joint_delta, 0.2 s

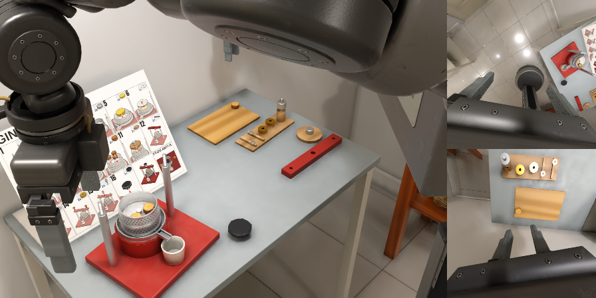R joints 84 76 -115 66 -61 11 110, 381 -706 205, 0 0 -100, 44 90 0, 37. L joints 131 29 -127 95 -72 34 150, 546 283 518, 0 0 -100, 0 -100 0, 110. Torso joints 937. Base. Camera 375 672 909, 2 -79 -61, -100 -1 -2

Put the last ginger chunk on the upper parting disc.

R397454489422604547505500 L499500500499500500499500 B500500500
